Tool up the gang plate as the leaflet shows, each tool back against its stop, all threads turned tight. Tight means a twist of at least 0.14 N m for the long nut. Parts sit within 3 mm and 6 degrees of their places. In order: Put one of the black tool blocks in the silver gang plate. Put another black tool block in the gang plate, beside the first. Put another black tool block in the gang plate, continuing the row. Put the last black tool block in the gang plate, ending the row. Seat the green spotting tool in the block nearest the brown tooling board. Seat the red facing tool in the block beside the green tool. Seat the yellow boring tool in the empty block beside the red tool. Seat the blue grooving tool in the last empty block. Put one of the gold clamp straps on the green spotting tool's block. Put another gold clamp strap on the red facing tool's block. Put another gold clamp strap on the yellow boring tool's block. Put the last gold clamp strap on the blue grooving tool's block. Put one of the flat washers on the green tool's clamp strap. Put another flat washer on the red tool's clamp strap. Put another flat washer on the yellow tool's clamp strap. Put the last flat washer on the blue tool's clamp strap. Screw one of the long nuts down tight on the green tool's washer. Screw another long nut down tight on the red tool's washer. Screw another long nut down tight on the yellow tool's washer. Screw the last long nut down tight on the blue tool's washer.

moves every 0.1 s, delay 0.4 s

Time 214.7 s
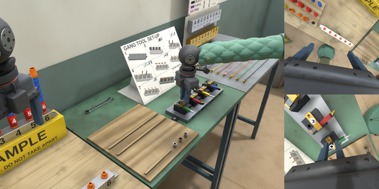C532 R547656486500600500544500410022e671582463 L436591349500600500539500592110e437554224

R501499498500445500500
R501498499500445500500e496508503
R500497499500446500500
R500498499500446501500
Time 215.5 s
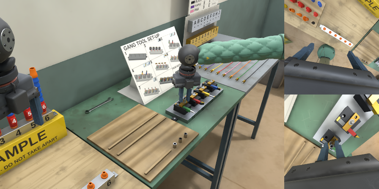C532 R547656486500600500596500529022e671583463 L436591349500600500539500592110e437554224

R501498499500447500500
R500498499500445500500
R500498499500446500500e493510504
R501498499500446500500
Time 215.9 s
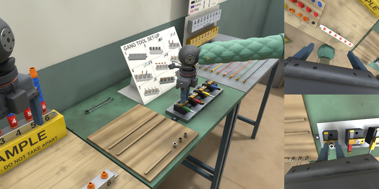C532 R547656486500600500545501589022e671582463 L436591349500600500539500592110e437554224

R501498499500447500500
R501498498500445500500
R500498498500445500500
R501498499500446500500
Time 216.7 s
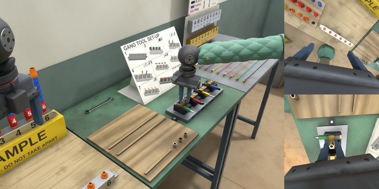C532 R547656486500600500409501542022e671583463 L436591349500600500539500592110e437554224

R501498498500447500500
R500498498500446500478e493510504
R500498499500459500500
R500498499501482500500
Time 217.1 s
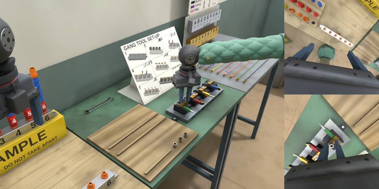C532 R547656486500600500407500464022e671582463 L436591349500600500539500592110e437554224

hold
R501498499500500500500
R501498499500514500500
R500498499500536500500
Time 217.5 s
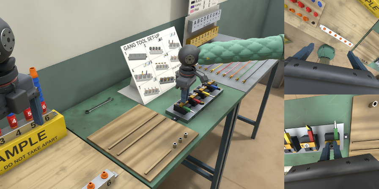C532 R547656486500600500448500415012e671583463 L436591349500600500539500592110e437554224

R500498499500550500500
R500498499500554500500
R501498499500555500500
R501498499500555500500
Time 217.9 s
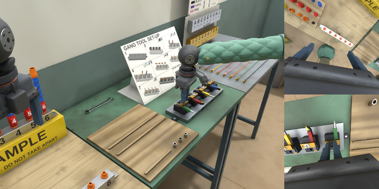C532 R547656486500600500437500423012e671583463 L436591349500600500539500592110e437554224

R501498499500554500500
R500498499500555500500
R500498499500555500500
R501498499500555500500
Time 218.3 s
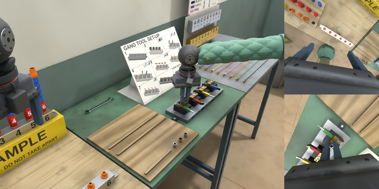C532 R547656486500600499400500492012e671583463 L436591349500600500539500592110e437554224

R501498499501555500500e495508503
R501498499500555500500
R501498499500554500500
R501498499500554500500
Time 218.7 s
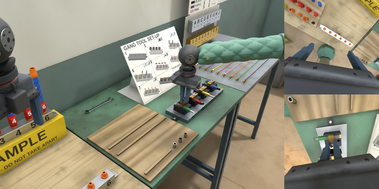C532 R547656486500600499425500566012e671582463 L436591349500600500539500592110e437554224

R501498499500554499500
R501498499500555499500
R501498499500554500500
R501498499500555500500
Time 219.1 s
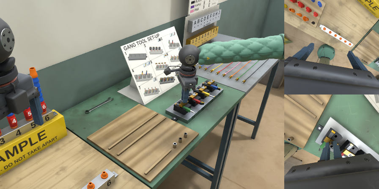C532 R547657486499600500496500600012e671582463 L436591349500600500539500592110e437554224

R501498499500556500500
R501498499500554500500
R501498499500554500500e493510504
R501498499500555500500
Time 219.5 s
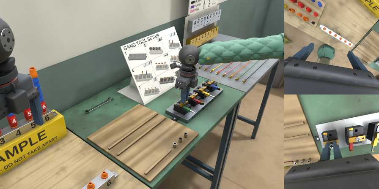C532 R547657486499600500570500571012e671582463 L436591349500600500539500592110e437554224

R501498499500555500500
R501498499500552500500
R500498499500547500500
R500498499500539500500
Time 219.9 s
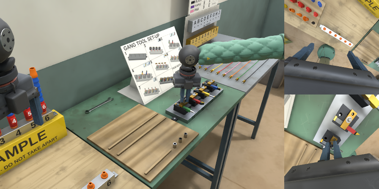C532 R547657486500600500600500499012e671582463 L436591349500600500539500592110e437554224

R500498499500531500500
R501498499500524500500
R501498499500520500500
R501498499500514500500
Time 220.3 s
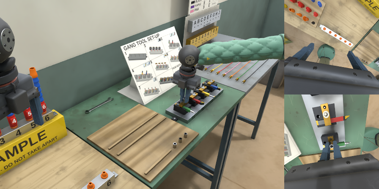C532 R547657486500600501575500434012e671583463 L436591349500600500539500592110e437554224

hold
hold
R500498499500503500510
R500498499500502500509
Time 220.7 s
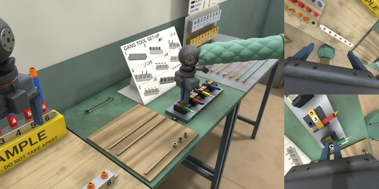C532 R547657486500600501551501414012e671582463 L436591349500600500539500592110e437554224

hold
hold
R501497498
R501494498500501500500
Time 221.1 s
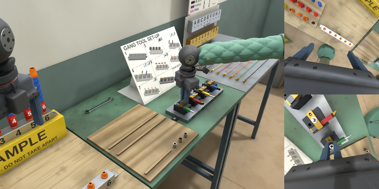C532 R547657486500600501548501412013e671582463 L436591349500600500539500592110e437554224

R501489498
R500484498500499500500
R500482497500497500500
R499488492500490500500
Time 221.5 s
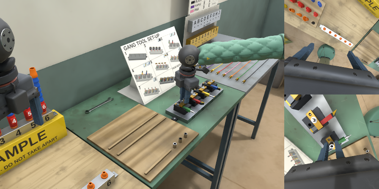C532 R547656486500600500547500412021e671582463 L436591349500600500539500592110e437554224

R497494486500481500504
R495497479500470500500
R493498474500462500500
R493498471500459500500
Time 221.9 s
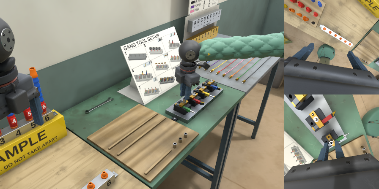C532 R547651485500600500550500414021e671582463 L436591349500600500539500592110e437554224

R493498470500457500500
R493498469500456500500
R493498470500457500500
R493498470500457500500
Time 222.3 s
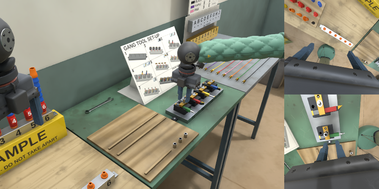C532 R544650476500600500584500445025e670582463 L436591349500600500539500592110e437554224

R492498470500457500500
R492499470500457500500
R493499470500458500500
R493498470500457500500
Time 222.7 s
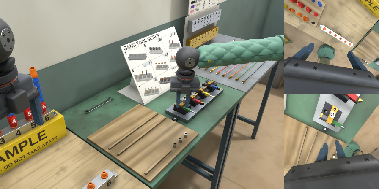C532 R541650464500600500600500506025e668584465 L436591349500600500539500592110e437554224

R493498471500457500500
R493498471499458500500
R493499469499457500500
R493504470500458500500
